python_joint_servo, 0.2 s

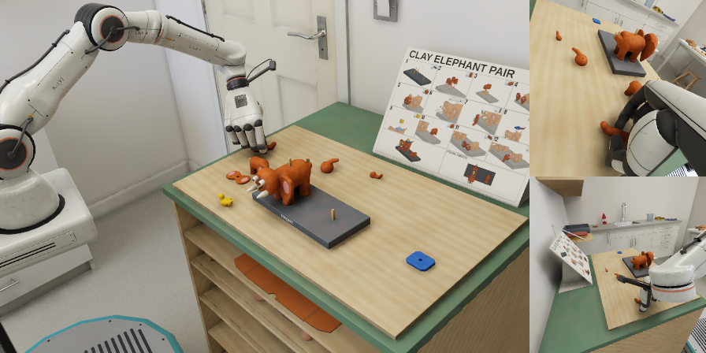R joints -14 53 69 -62 97 119, 709 13 14, 15 -9 -98, -48 -87 0, 2, tips 24 48 154, 26 80 157, 9 62 92, -14 58 82, -31 58 74. Torso joints 486. Base. Camera 111 -1172 730, 38 77 -52, 86 -50 -11
arm.servo_j([-0.242, 0.930, 1.209, -1.090, 1.685, 2.085])
arm.gripper.move(0.002)
arm.move_thumb(0.024, 0.048, 0.154)
arm.move_index(0.026, 0.080, 0.157)
arm.move_middle(0.009, 0.062, 0.092)
arm.move_ring(-0.014, 0.058, 0.082)
arm.move_little(-0.031, 0.058, 0.074)
torso.move(0.486)
base.move(0.000, 0.000, 0.000)

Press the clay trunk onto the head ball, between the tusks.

arm.servo_j([-0.227, 0.875, 1.240, -1.061, 1.705, 2.074])
arm.gripper.move(0.000)
arm.move_thumb(0.025, 0.057, 0.151)
arm.move_index(0.028, 0.072, 0.153)
arm.move_middle(0.009, 0.063, 0.089)
arm.move_ring(-0.015, 0.060, 0.080)
arm.move_little(-0.030, 0.059, 0.073)
